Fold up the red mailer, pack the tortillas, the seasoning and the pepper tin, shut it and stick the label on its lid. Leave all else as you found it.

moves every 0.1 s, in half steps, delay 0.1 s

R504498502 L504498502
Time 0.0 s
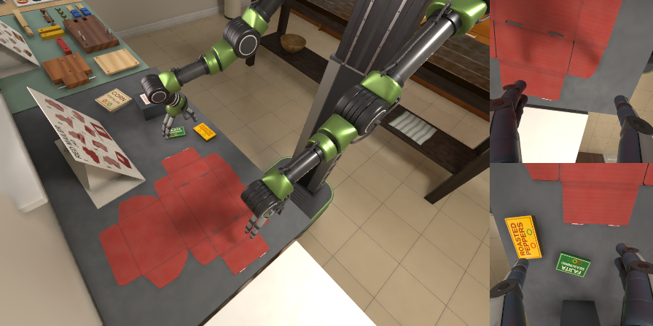C554 R448692434500600500428500431126t500425646i512574647m488574647e507607463 L534692334500600500572500569126t500575645i512426647m488426647e584601372

hold
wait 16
R502498500498502500500t500501500i500499500m500499500 L504500504500498502500t500499500i500501500m500501500
R501502488492512501500t500509500i500491500m500491500 L499518512499490508500t500491500i500509500m500509500
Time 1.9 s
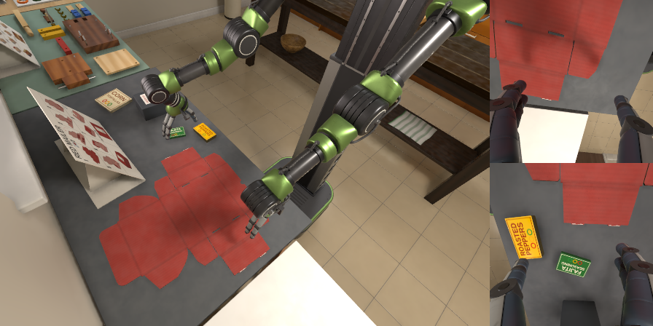C554 R448692434500600500428500431126t500425646i512574647m488574647e507607463 L534692334500600500572500569126t500575645i512426647m488426647e584601371

R497506474484524502500t500512500i500488500m500488500 L496536521498480516500t500488500i500512500m500512500
R496510462478534502500t500511500i500489500m500489500 L494540521498474522500t500489500i500511500m500511500
R498512458476536502500t500510499i500490499m500490499 L493528513499470524500t500489500i500511500m500511500
R498510458476536502500t500511500i500489500m500489500 L490510503499470526500t500489500i500511500m500511500
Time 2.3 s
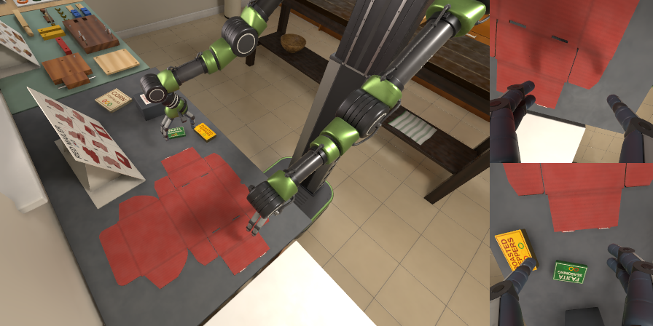C554 R447694429499600491418494443106t500438646i512561647m488561647e505606463 L532698337491600499563507577107t500563646i512439647m488439647e588606374

R498504460476536502500t500511500i500489500m500489500 L490496497499470526500t500489500i500511500m500511500
R498496460476538502500t500512500i500488500m500488500 L491480491501470526500t500489500i500511500m500511500
R498490462476538501500t500511497i500489496m500489496 L491470487502470524500t500489497i500511496m500511496
R498480462478538500500t500511492i500489491m500489491 L488460483502472524500t500489493i500511492m500511492
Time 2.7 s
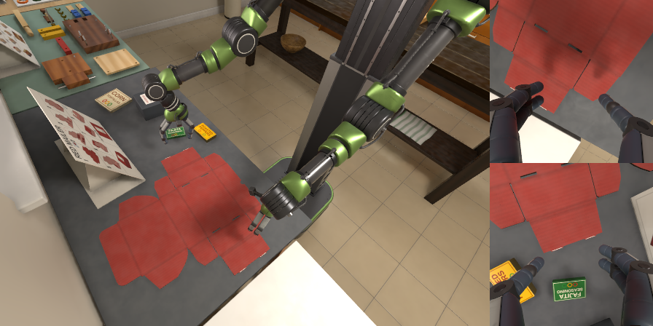C554 R446695421494597477408486465078t500452646i512547647m488547647e505607465 L529697336476597495545516588080t500549646i512452647m488452647e597614378

R498472464478538500500t500513485i500487485m500487485 L486454477502470524500t500488486i500513485m500513485
R500462466480538500500t500510490i500492492m500492492 L483446476502470524500t500489488i500509490m500509490
R501450468480538500500t500506498i500497499m500497499 L483442472504470524500t500494499i500503500m500503500
R501436470482538498500t500501496i500499496m500499496 L479436470504470524500t500499497i500501497m500501497
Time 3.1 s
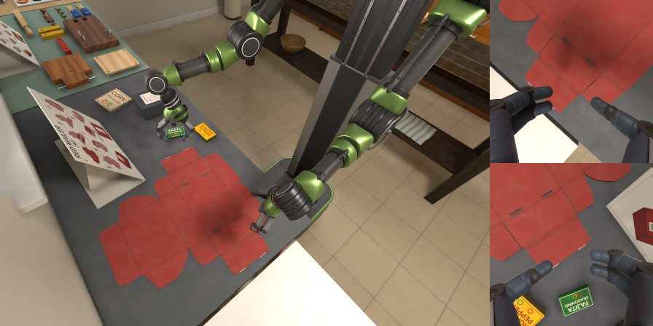C554 R445689414487594468402483490050t500466633i512533634m488533634e510611468 L526688332464593491525519595050t500534633i512467634m488467634e603618380

R501426470482540498500t500503498i500498498m500498498 L477432470506470523500t500497498i500502498m500502498
R501416472484540498500t500511495i500492497m500492497 L473430469508470521500t500489494i500508496m500508496
R499406472486540497500t500499500i500501500m500501500 L468428465508470521500t500500497i500501498m500501498
R497398470485540495500t500507495i500494496m500494496 L464426464508470521500t500497497i500504497m500504497
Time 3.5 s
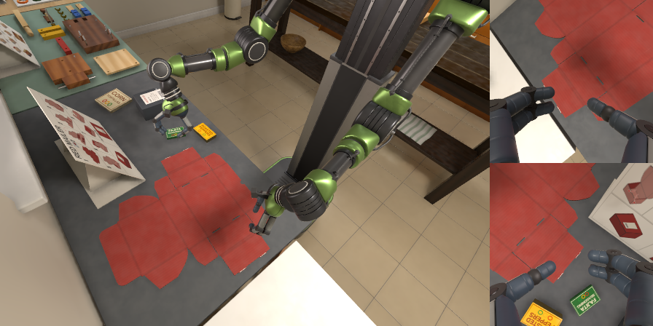C554 R445676408479590462403484516039t500473630i512529632m488529632e516617471 L521676326453588487504517598039t500528630i512471632m488471632e606619380

R497394468485540495500t500495499i500502498m500502498 L462426464510468519500t500504500i500498499m500498499
R492394465483540496500 L456428464512468519500
R492400461483540494500t500495501 L450430465512468517500
R487416453483538494500 L444432466512468517500
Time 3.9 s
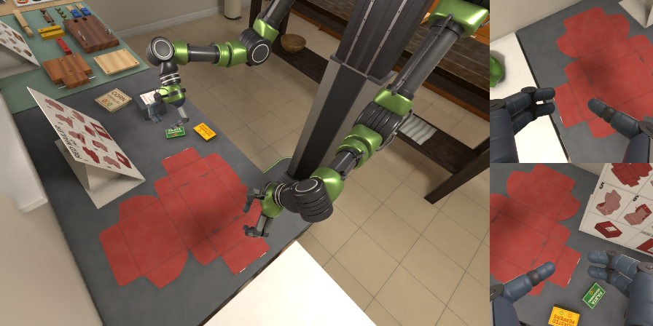C554 R443657402472588461410490542043t500469629i512529630m488529630e519618472 L513663319447583482483510598043t500531630i512470631m488470631e605617377

R482432448481538494500 L438436466514468515500
R478456442479538494500 L432444469515468512500
R475476436477536492500 L427452471517468510500
R475502434475534493500 L421464476517468508500
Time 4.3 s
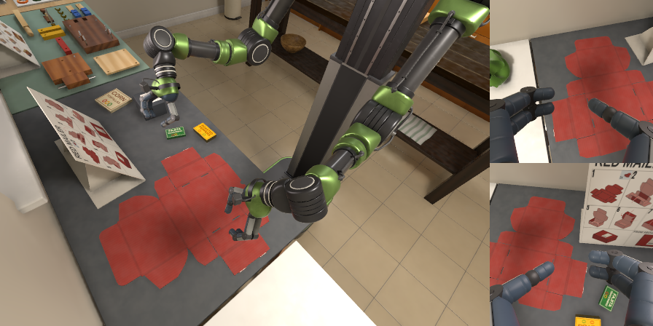C554 R440646392466584459422499563045t500468629i512530630m488530630e518617469 L501652313444580479463499593044t500531630i512470631m488470631e600612372

R478518440475532495500 L423476480517470506500
R486520461484524498500 L447486489513480505500
R494510483
hold
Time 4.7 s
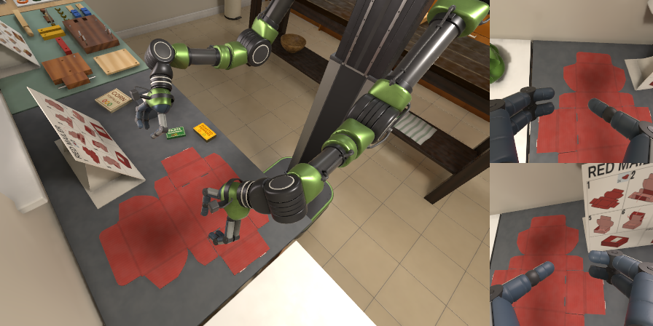C554 R435648382461581455435511575045t500468629i512530630m488530630e518616467 L489649309445580477449489585044t500531630i512470631m488470631e591605368

R504500502498500500500
hold
hold
hold
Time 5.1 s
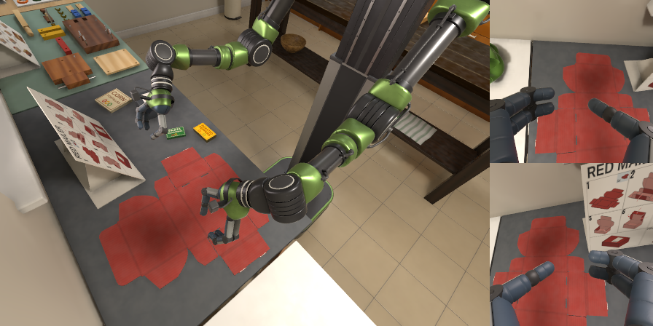C554 R436648382461580454435511575045t500468629i512530630m488530630e519617467 L489648309445580477449489585044t500531630i512470631m488470631e591604368

hold
R502496502
R504496502 L504496502
R504496502
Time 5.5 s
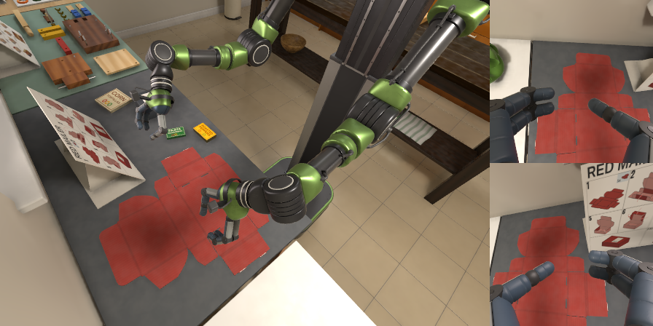C554 R435648382461580454435512575045t500468629i512530630m488530630e519617467 L489648309445580477449489585044t500531630i512470631m488470631e591604368

hold
L502498502
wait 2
R502500502 L502500502
R502508502e496508496 L502508502e496506496
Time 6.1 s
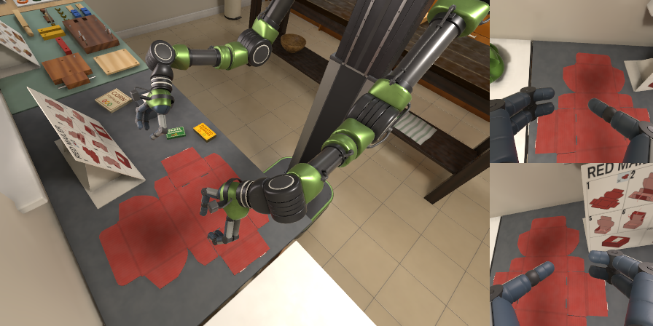C554 R435648382461580454435512575045t500468629i512530630m488530630e519617467 L489648309445580477449489585044t500531630i512470631m488470631e591604368

R502520502e496520496 L502520502e496518496
R502534502e496534496 L502532502e498532496
R502544502e496542496 L502544502e498540496
R502554500e498548498 L502554502e498546496
